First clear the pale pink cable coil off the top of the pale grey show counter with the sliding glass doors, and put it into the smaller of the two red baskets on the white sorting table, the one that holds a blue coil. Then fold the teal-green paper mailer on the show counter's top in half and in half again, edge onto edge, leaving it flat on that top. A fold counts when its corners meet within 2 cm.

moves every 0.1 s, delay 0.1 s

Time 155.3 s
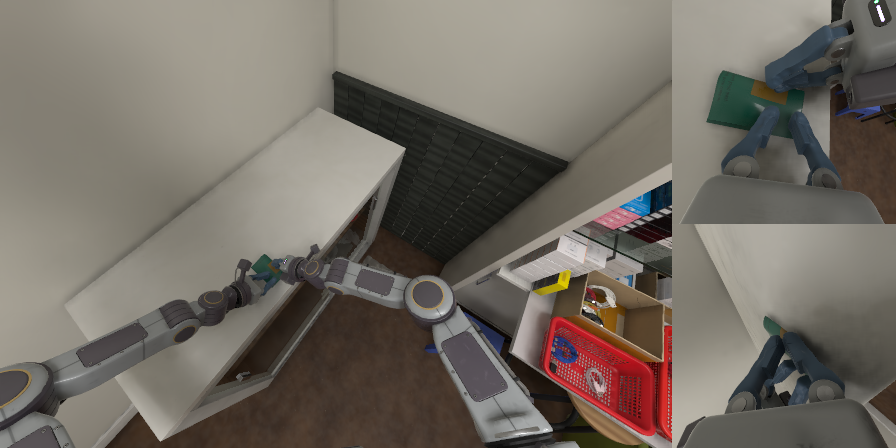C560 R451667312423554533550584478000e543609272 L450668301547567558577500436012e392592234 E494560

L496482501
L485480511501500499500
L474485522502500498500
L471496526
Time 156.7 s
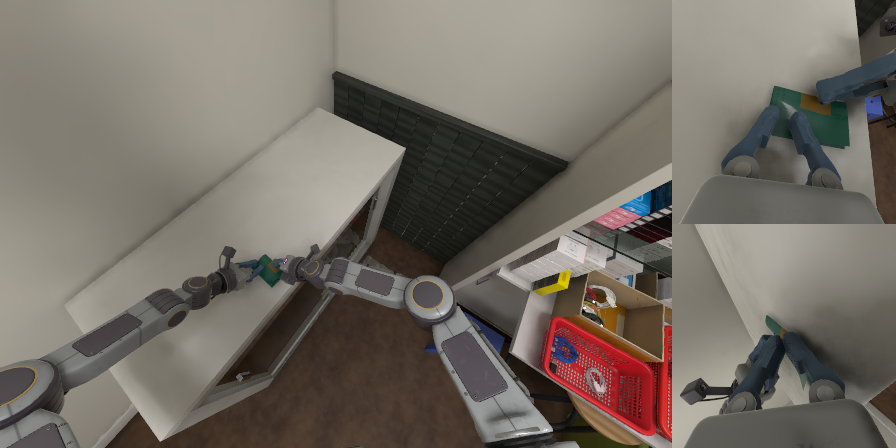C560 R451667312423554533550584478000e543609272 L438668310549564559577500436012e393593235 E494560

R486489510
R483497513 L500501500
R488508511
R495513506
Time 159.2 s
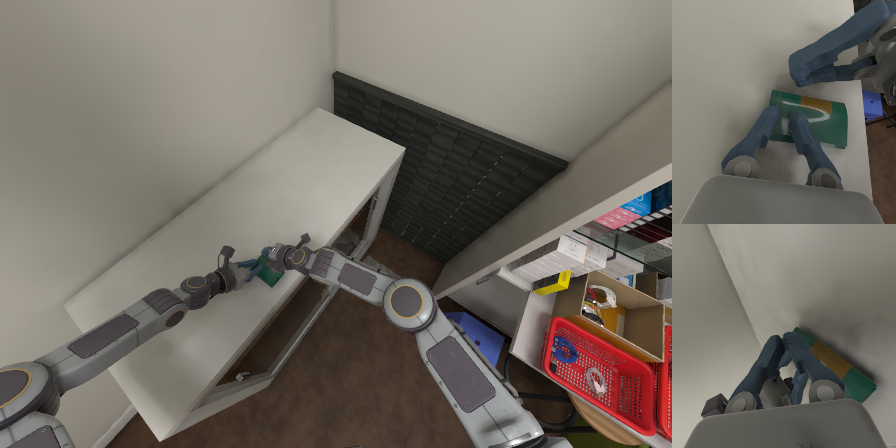C560 R446660317424554536549584477000e535603271 L438666310549564559577500436012e392591234 E494560

R544490467501507503500 L496472497
R538493471501507503500 L496474497
R527495479501505502500 L497480498
R515498489
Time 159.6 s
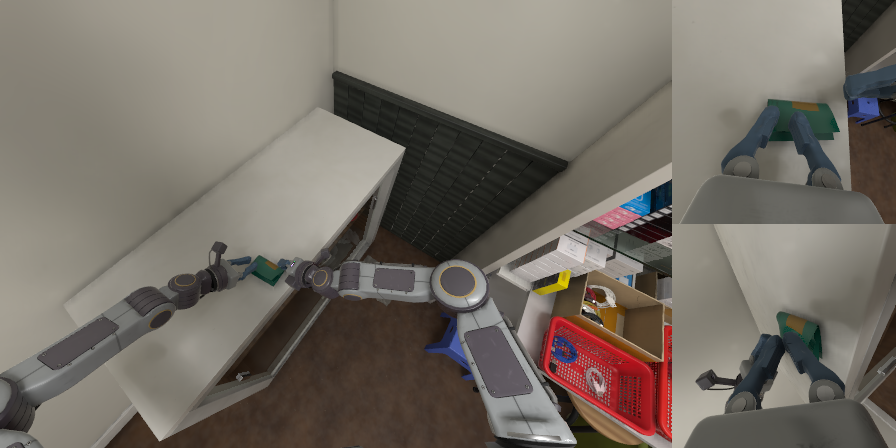C560 R460656307426551544544586475000e554598276 L437657309549564559577500436012e390587230 E494560

hold
L500499500
hold
hold
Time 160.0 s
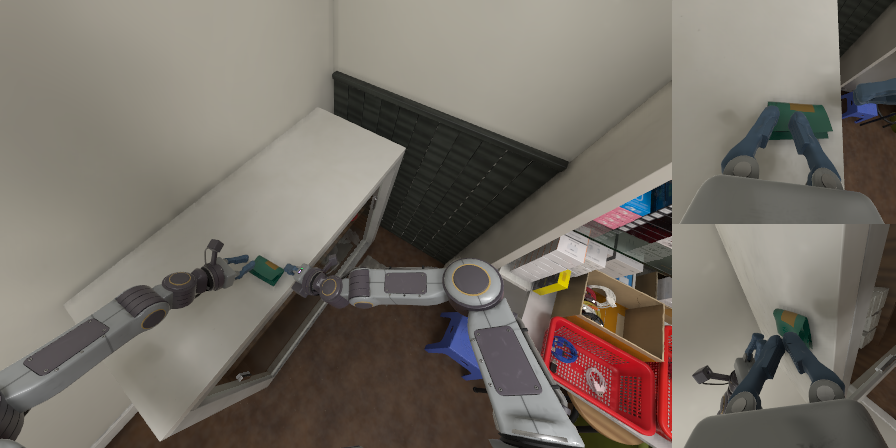C560 R464656304426550546543587474000e558598276 L436654309549564559577500436012e389585229 E494560

R495504506499498499500 L504502490501496499500
R488508513499495499500 L508505480503491498500
R481512520498492498500 L513509470505487497500
R477515524498491497500 L518512467506485496500
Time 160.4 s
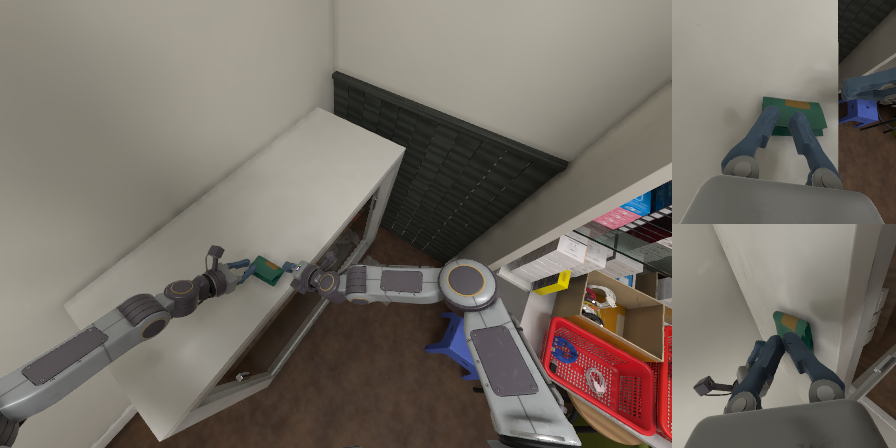C560 R462658307425551543544586475000e556598276 L438655305546562563581500441012e388586227 E494560

R479517521498492497500 L521515476507488495500
R482518515 L521517488507493495500
R487518507499497499500 L514514497505497496500
R491517502 L508507500503499498500
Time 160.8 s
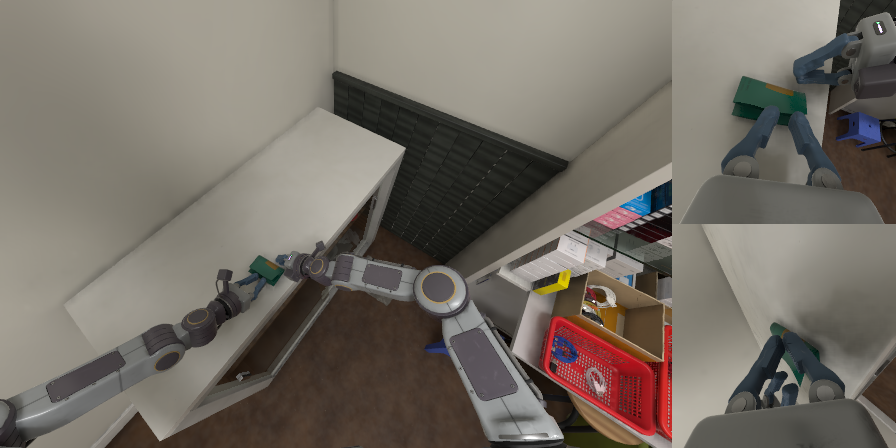C560 R455663313424554535549584477000e546602275 L445660297540555573588500452012e387592224 E494560

R494512500
hold
hold
hold
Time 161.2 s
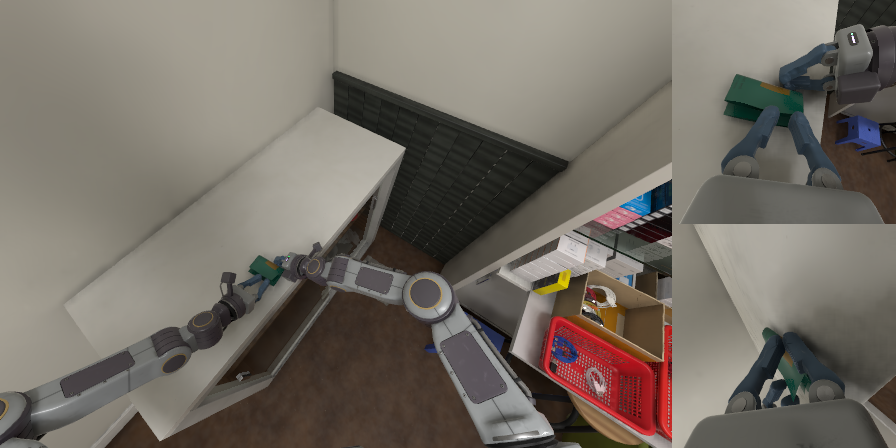C560 R453667314423554534549584477000e542605273 L446661297540553575588500452012e388594226 E494560

hold
L501502502
L502504504
L502505504
L502506504
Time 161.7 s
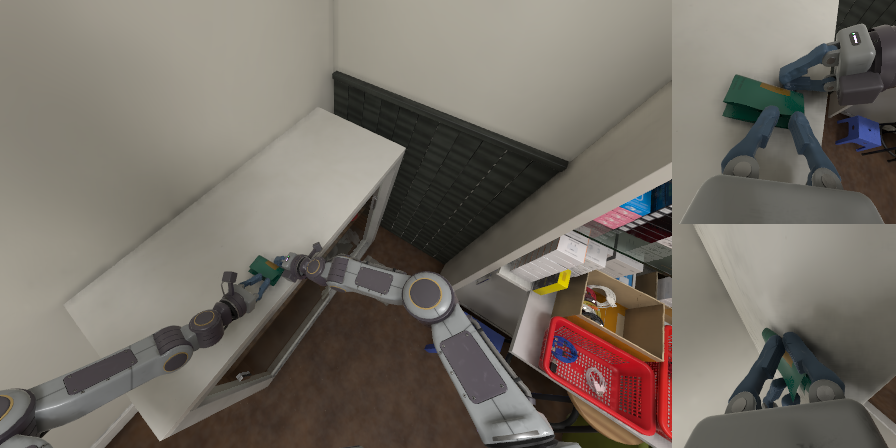C560 R453667314423554534549584477000e542605273 L447662298540553575588500452012e388594226 E494560

L502507503
L501507502
L501505501
hold
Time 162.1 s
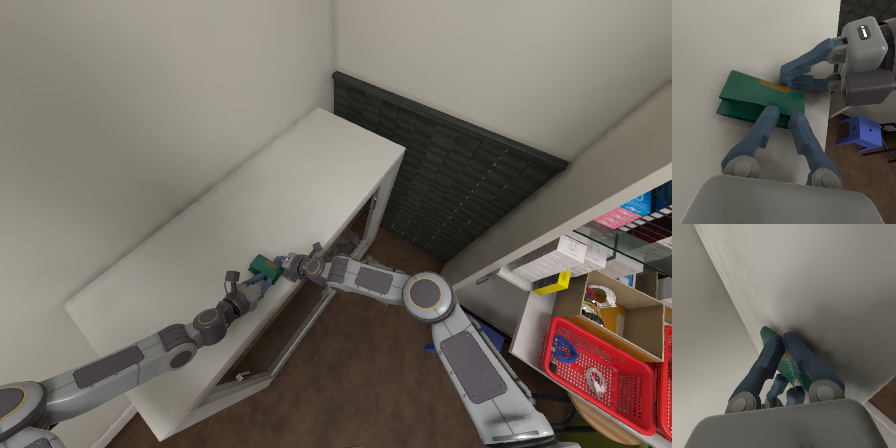C560 R453667314423554534549584477000e542605273 L447664299541553575588500452012e389595228 E494560

hold
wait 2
L498499496
L495498491
L492494485
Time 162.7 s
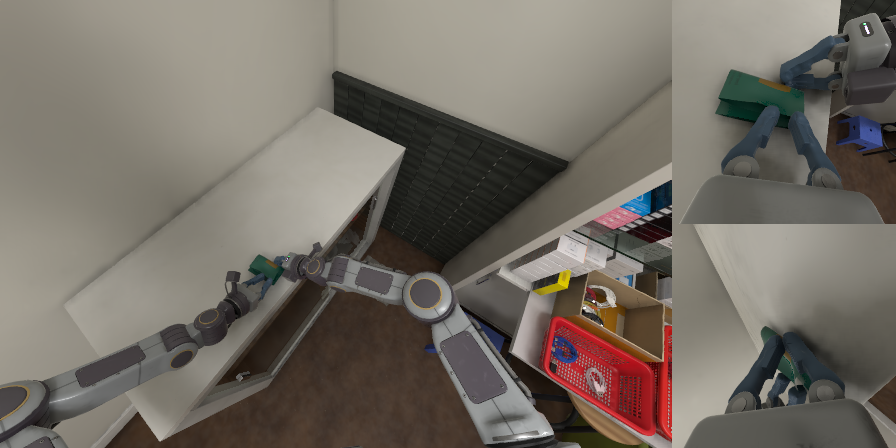C560 R453667314423554534549584477000e542605273 L447665299540553575588500452012e389595228 E494560

L491491482
L493492487
L496496493
hold
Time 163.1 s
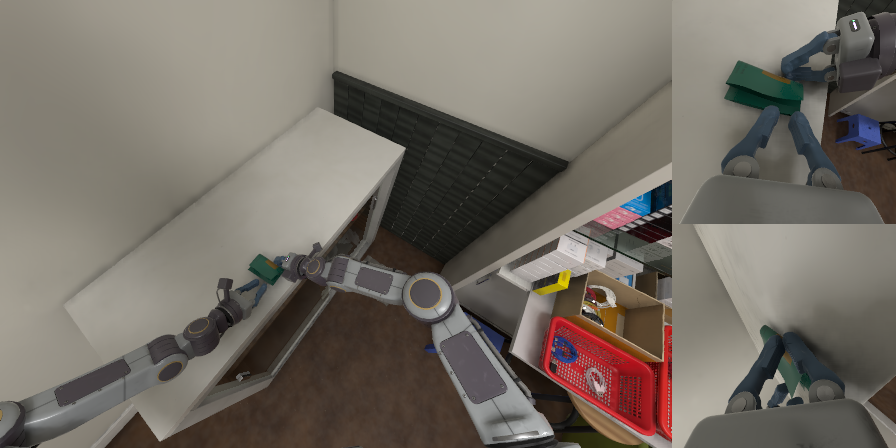C560 R453667313423554534549584477000e542605273 L444662293540553575588500452012e386594222 E494560

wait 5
L499500500
hold
hold
hold
R501493501500503499500 L496499504496501501503
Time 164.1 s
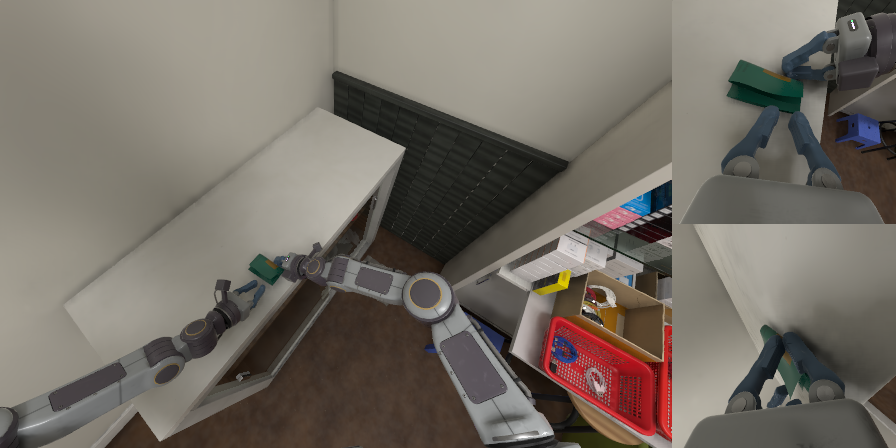C560 R453667313423554534549584477000e542605273 L444662293540553575588500452012e386594221 E494560

R503485502499506498500 L492498508492502502496
R503478503499508497500e507485505 L485496514486503504500
R502476503499509497500 L480494518481504506493
R498478499498511496500 L475493522475505508500
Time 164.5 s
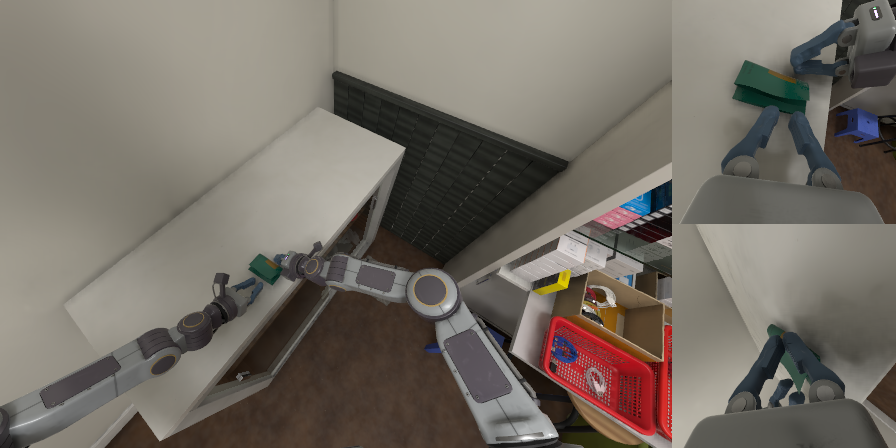C560 R453663314426556538549583474000e543602274 L442661296541559569587498451009e386591222 E494560

R493482495497514496500 L474492525470506510495
R487488490497516496500 L480493527467506511500e532472550
R482494487497517496500 L490495528466505512500e546476560
R479499485497517497500 L502498528467505512500
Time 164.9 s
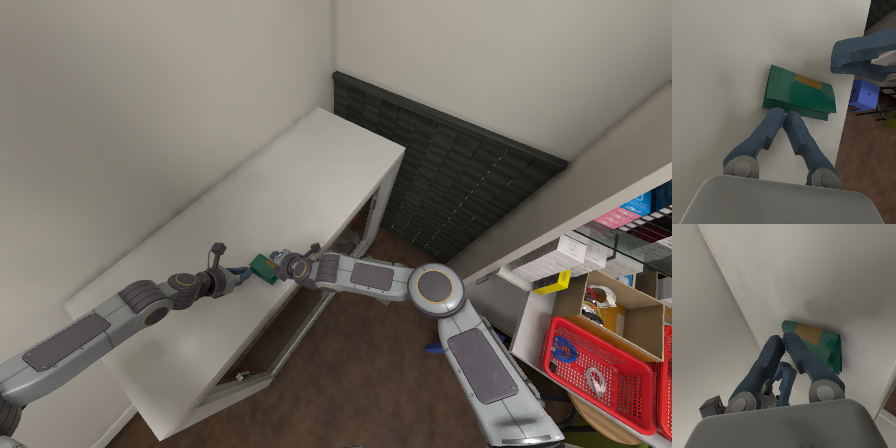C560 R452657313436560547548580464000e541598274 L433660304538581544584490446000e392582233 E494560

R478503486498516497500 L511501527468505512500
R477510490499511498500 L514503523471505511500
R477516495499506498500 L515502520476504509500
R481520497 L512502516481503507500
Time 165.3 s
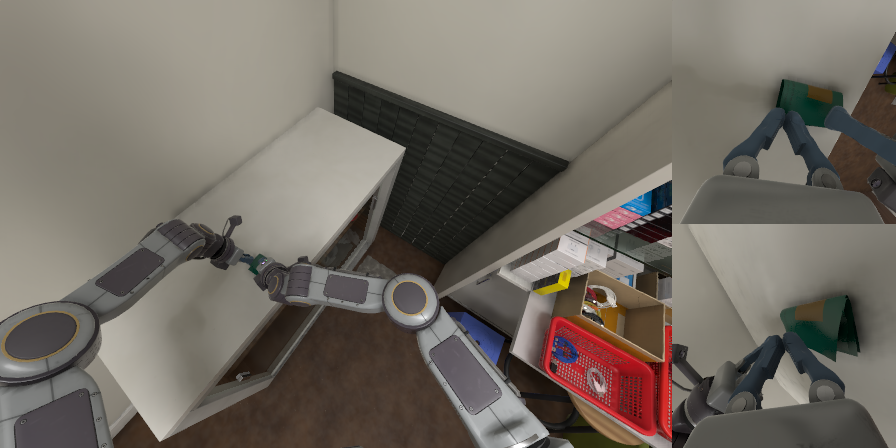C560 R444657308447564556543577453000e529600269 L434660312528596507583480447000e415578255 E494560

R484521497500501500500 L513500513487504505500
R489520497e487520485 L515500506491504501500
R492519497e494525486 L516503499494503497500
R496514498e499520491 L514506495495501494500
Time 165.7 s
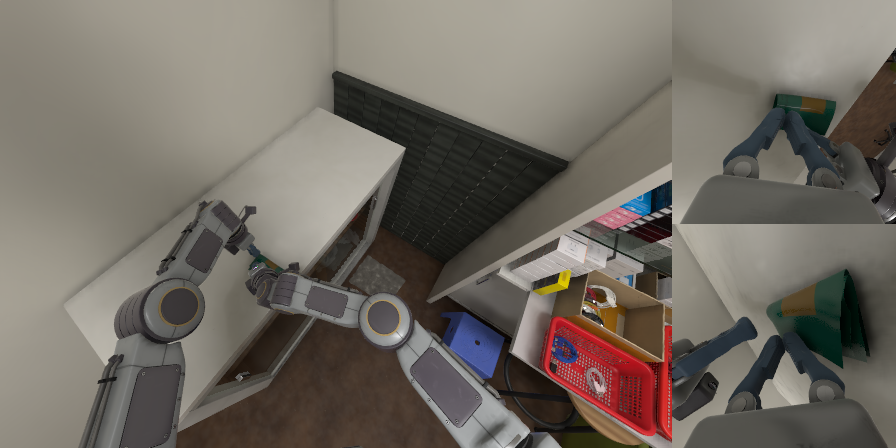C560 R438664307449564557543576452000e520605262 L438660317523597488582474449000e437588264 E494560

L512507494496500494500
L508505496497500496500
hold
hold
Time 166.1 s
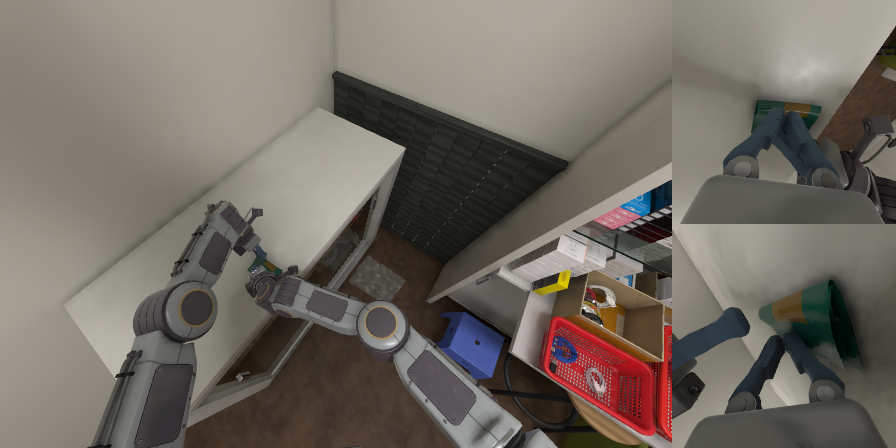C560 R437668307449564557542577452000e520610260 L443662315528594482580466450000e439592264 E494560

L501500499500500499500
hold
L500500500
L502501498499500498500
